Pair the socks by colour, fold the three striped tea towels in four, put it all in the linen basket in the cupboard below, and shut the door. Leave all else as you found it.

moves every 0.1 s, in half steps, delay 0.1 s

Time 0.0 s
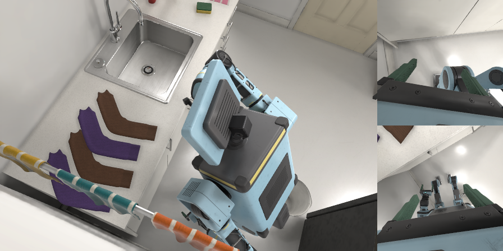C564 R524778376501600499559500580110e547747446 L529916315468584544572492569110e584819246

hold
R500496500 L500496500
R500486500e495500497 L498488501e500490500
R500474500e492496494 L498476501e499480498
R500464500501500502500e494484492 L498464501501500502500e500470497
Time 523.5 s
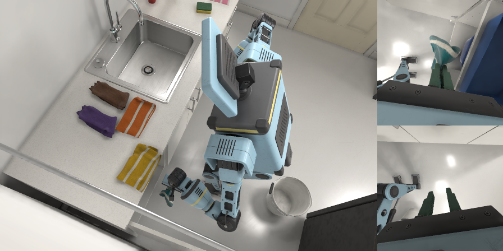C564 R588892506502600500513500599030e619777540 L499877331489599497408491537005e568835290

R500538500e496534501 L497538500e507544512
R498538501e496536501 L499538498e507542512
R497536500e496536501 L500536500501500502500e507542512
R497538500e496536501 L498536501e509546514
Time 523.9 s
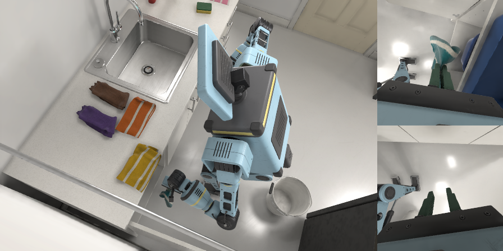C564 R587900506500600500513500599030e618785540 L498885331488599497408490537005e569844293

R498534501e496534501 L498532501e506548516
R498526501e497526503 L498524501e504542517
R497514500 L497514500e505530519
R498506501501500502500 Le507516518
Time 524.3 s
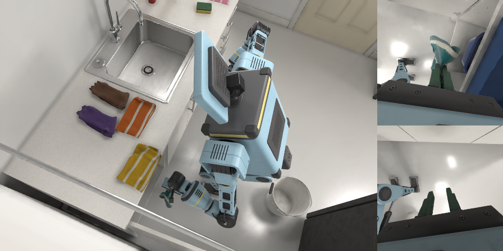C564 R587906506500600500513500599030e617790541 L498891331488599497408490537005e570853296

L500502500
R502502499
hold
hold
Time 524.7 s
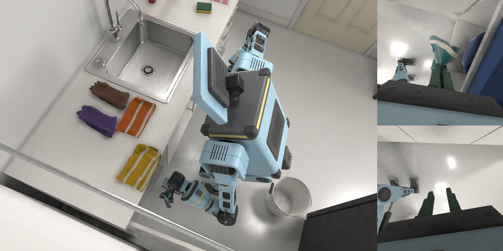C564 R587907506500600500513500599030e617790540 L498891331488599497408490537005e571854297

L483500498502500509500
L463496496506500516500
L447494495509500524500
L432492494511500530500
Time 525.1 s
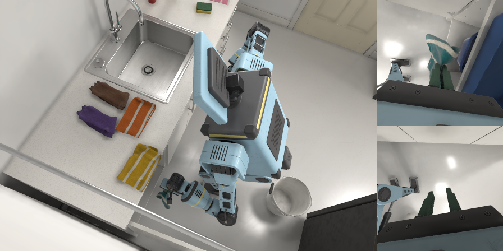C564 R587907506500600500513500599030e617790540 L491890330477597501410478537005e571854297

L427492493512500534500
L427492493512500534500
L428492492512498534500
L428492492512498534500
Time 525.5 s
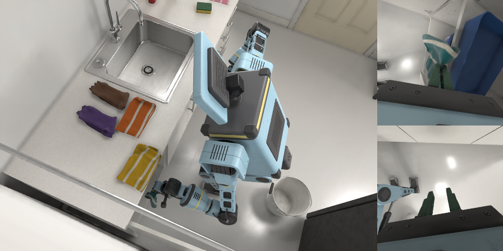C564 R587907506500600500513500599030e617790540 L475889329454588510418454533005e571855299

L429492489511500530500e490502500
L430494488509500526500
L429494483509500524500
L428494482509500521500
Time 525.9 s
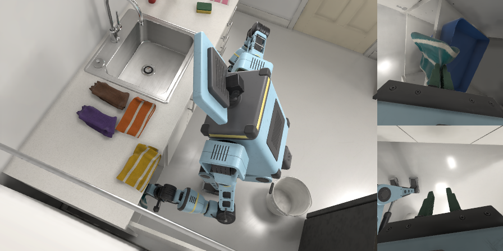C564 R587907506500600500513500599030e617790540 L459887326437576516429436529005e568856300

L429494483508500519500
L430496485507500521500
L432496494508500522500
L436494504508500519500
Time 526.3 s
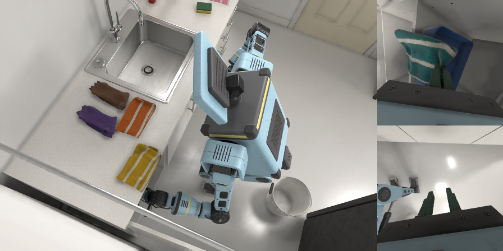C564 R587907506500600500513500599030e617790540 L443886323427565521440424525005e560857300

L439496514506500513500
L440500521
L438502525500500503500
L436504527
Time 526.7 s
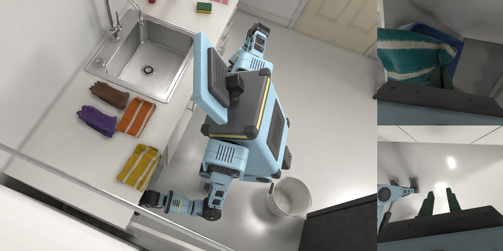C564 R587907506500600500513500599030e617790540 L430886327423559522445420523005e548859305

L436506527501500502500
L439508524
L442508524
L445512522499500498500
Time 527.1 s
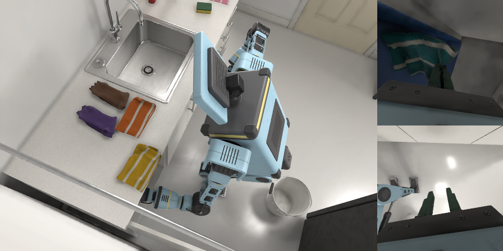C564 R587907506500600500513500599030e617790540 L416888333422559523445419523005e535859311

L450524521496500493500
L454538520495500488500
L457548517493498485500
L460554515494498484500
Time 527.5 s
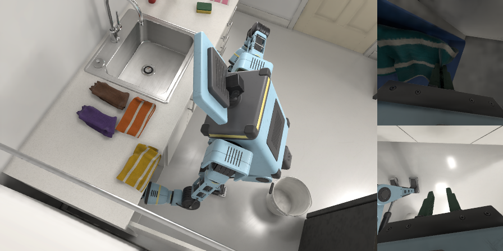C564 R587907506500600500513500599030e617790540 L406896337427566520439425525005e522857318

L463556515492500481500
L468556511491500479500
L478544508493500482500
L487530506494500487500
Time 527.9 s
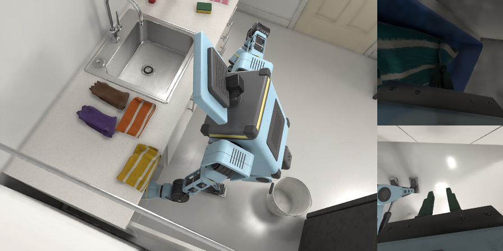C564 R587907506500600500513500599030e617790540 L399907340437576516429435529005e509851325

L494516502
hold
L503510500
hold
L503512500500500497500
L501518502499500496500
